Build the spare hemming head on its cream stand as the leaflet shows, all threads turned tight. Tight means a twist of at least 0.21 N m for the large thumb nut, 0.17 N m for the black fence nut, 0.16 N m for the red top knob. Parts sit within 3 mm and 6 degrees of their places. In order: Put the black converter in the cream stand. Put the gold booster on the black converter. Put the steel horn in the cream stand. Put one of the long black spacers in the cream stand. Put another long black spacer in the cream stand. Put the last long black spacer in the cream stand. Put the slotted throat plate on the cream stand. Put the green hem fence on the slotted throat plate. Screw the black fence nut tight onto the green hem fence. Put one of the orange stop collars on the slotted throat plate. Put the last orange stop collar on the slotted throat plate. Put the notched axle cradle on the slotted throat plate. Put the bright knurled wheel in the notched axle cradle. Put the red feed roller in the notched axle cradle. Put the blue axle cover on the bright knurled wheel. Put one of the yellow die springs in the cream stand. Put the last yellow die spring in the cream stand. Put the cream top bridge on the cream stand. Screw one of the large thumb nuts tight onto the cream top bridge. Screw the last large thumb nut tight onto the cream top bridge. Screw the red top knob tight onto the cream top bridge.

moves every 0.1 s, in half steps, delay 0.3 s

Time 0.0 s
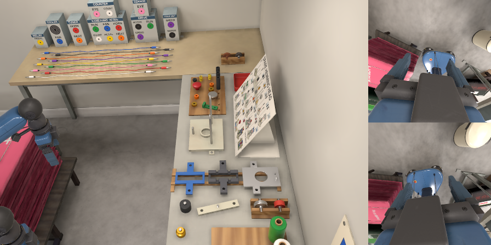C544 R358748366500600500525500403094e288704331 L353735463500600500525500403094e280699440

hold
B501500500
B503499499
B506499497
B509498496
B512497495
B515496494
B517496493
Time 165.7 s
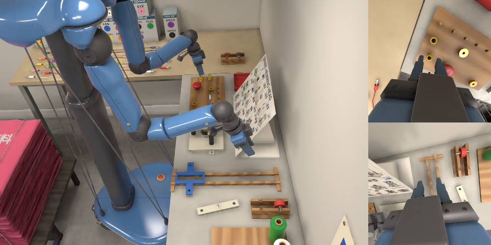C544 R541750462544590499494502400034e437718472 L497778636517599504520500402032e426721583

R547546420498502508500
R547546420498502508500
R549546420498500506500
R541540432498500506500
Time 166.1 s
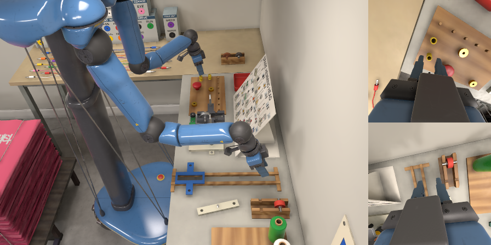C544 R552761444540592499493501400034e450714467 L497778636517599504520500402032e426721583

R530530449
R519518467500500502500
R507506488500500502500
hold
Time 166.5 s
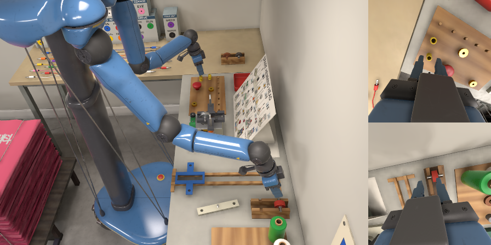C544 R561770428535594498493500400034e465706458 L497778636517599504520500402032e426721583

hold
hold
R500516500
R500532498500498500500
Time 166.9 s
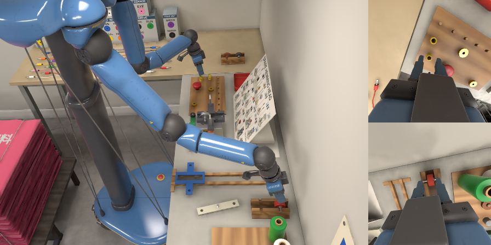C544 R563771425534594498493500400034e469702455 L497778636517599504520500402032e426721583

R500538498
R500536500
R500532502
R500522502
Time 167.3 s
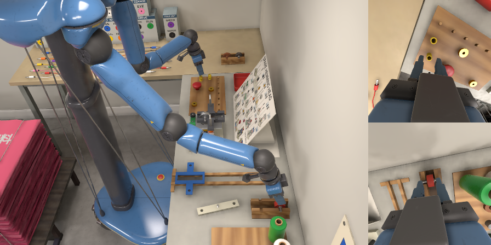C544 R563776425534594498494500400034e470701454 L497778636517599504520500402032e426721583

R498512500
hold
hold
hold
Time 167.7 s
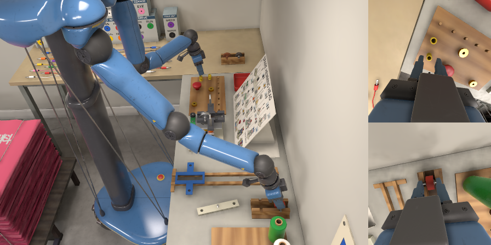C544 R563782425534594498494500400034e473699453 L497778636517599504520500402032e426721583

R500500500500500500475
hold
hold
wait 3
R500496500
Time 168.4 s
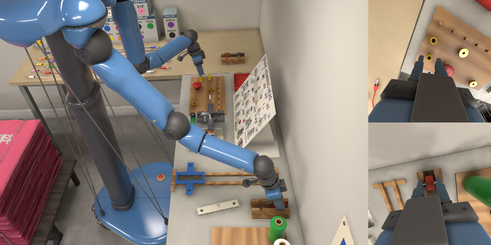C544 R563783425534594498494500400030e473699453 L497778636517599504520500402032e426721583

R500486500
R500476500
R500480500
hold
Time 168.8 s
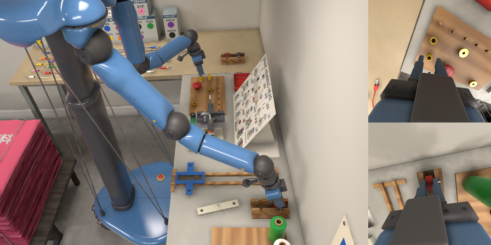C544 R563782425534594498494500400019e473699453 L497778636517599504520500402032e426721583

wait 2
R500498500
R500490500e498494502 L500490500e500492500
R498474500e498478502 L500474500e500476500
R498458500e498464502 L498460500e500462500
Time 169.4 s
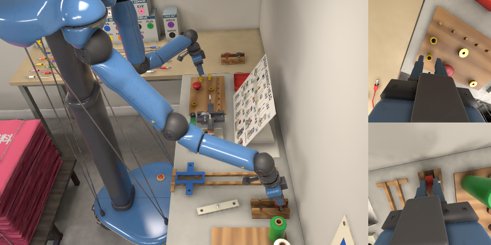C544 R563779425534594498494500400019e472700454 L497778636517599504520500402032e426721583

R498448500e496460502 L498450500e500458500
R500448500e496462502 L498450500e500458500
R500456500e500460500 L500454500e500460500
R500460500e500460500 L500460500e500460500
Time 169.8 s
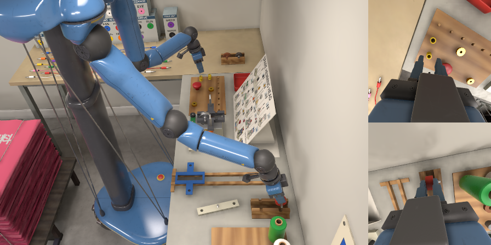C544 R563774425534594498494500400019e471696454 L498772636517598504520500402032e426716583

R500462500e500460500 L500462500e500460500
R500466500e502458500 L500468500e500460500
R498480500e504464500 L500482500e500468500
hold
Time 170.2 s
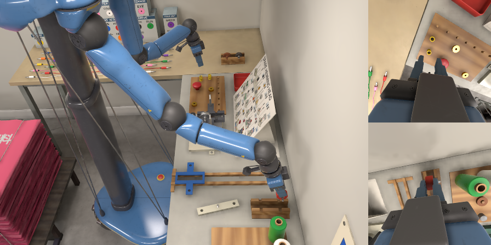C544 R563764425534594498494500400019e471687454 L497762636517599504520500402032e426707583

hold
hold
hold
R498496504
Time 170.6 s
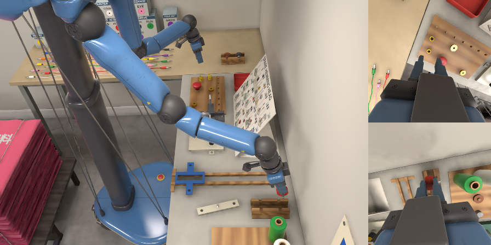C544 R563759425534594498494500400019e471680454 L497758636517599504520500402032e426700583

R489490523
R478484545
R465480568
R458474584
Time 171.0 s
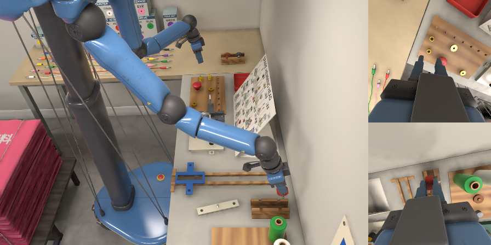C544 R563759426534594498494500400019e471681454 L498758636517599504520500402032e426701583

R456472590
R456474590
R456474590
R456474588
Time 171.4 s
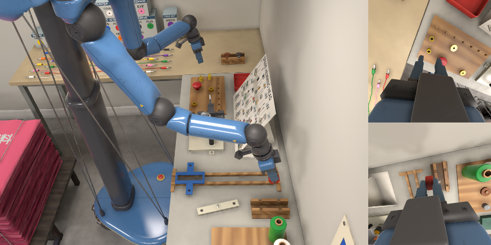C544 R556755439534594498494500400019e460690463 L497758636517599504520500402032e426701583

R456476588
R456480590
R456484592
R456488592
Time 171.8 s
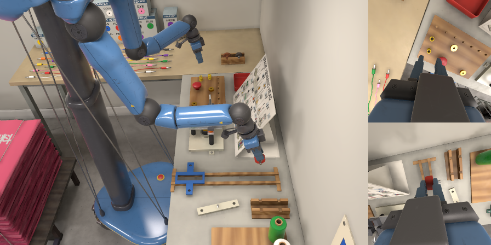C544 R546749459534594498494500400019e447696471 L497758636517599504520500402032e426701583

R456492592
R456496592
R454502592
R454504592
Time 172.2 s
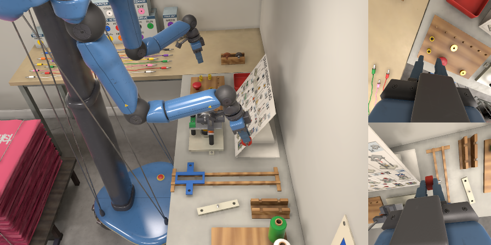C544 R536745479534594498494500400019e437699476 L497758636517599504520500402032e426701583

R454506592
R456506590
R456510590
R456510590
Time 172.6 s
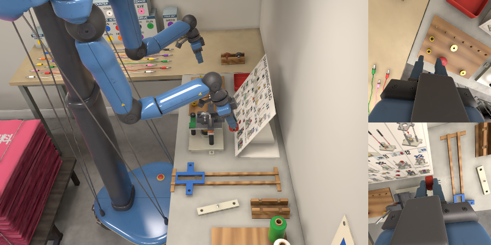C544 R526745499534594498494500400019e430700478 L497758636517599504520500402032e426701583

R460512582
R465514568
R480522541
R493526516
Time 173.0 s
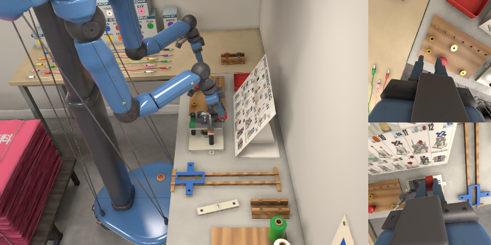C544 R516747519534594497493500400019e428700480 L497758636517599504520500402032e426701583

R498516502
hold
R500500500
hold
